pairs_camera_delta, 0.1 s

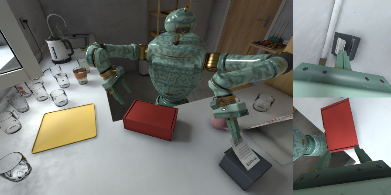R -100 -8 664, 48 73 48, -31 66 -69, 74. L 335 144 520, 22 97 -11, -35 18 92, 0. Base. Camera 1369, -1 -79 -61

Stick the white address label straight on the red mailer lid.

R: position x=+0 y=+0 z=+0 | L: position x=+1 y=-23 z=-21 rotation rx=+0.0 ry=-0.1 rz=+0.0 | base forward=+0 left=+0 turn_left=+0.0
